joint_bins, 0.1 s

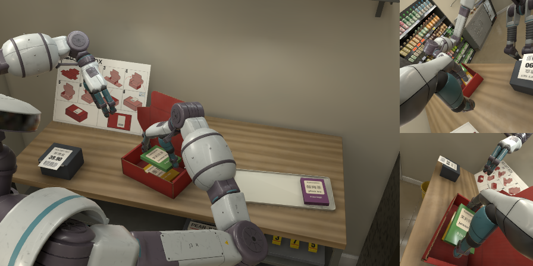R joints 82 33 -49 103 78 -78 -26, 704 -14 114, 5 1 -100, 16 99 2, 119, tips 21 -14 151, 30 125 155, 6 127 154. L joints 120 53 -93 81 136 -82 -94, 744 259 206, 8 -18 -98, 44 89 -13, 60, tips 22 -18 153, 30 -98 155, 6 -98 155. Torso joints 440. Base. Camera -255 -677 1057, 72 38 -59, 48 -88 2

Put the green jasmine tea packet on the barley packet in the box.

128 128 128 128 128 128 128 226 128 128 128 128 128 128 128 128 128 128 128 128 128 128 128 128 130 128 128 128 128 128 128 128 128 128 128 128 128 128
